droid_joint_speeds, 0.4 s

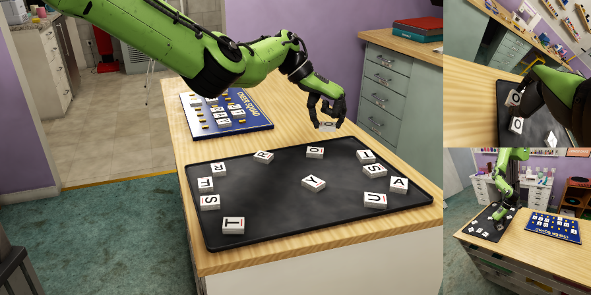R joints 19 45 60 -83 82, 417 -645 950, -7 -7 -100, -16 -98 8, 21, tips 15 21 124, 15 71 125, 7 44 63, -10 43 56. Torso joints 850. Base. Camera -425 -520 1344, 86 15 -48, 14 -99 -7

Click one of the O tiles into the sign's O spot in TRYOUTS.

[-0.01, 0.00, 0.02, 0.01, -0.01, 0.94, 0.000, 0.000, 0.000, 0.000, 0.000, 0.000, 0.000, 0.000, 0.000, 0.000, 0.000, 0.000, 0.000, 0.000, 0.000, 0.581]
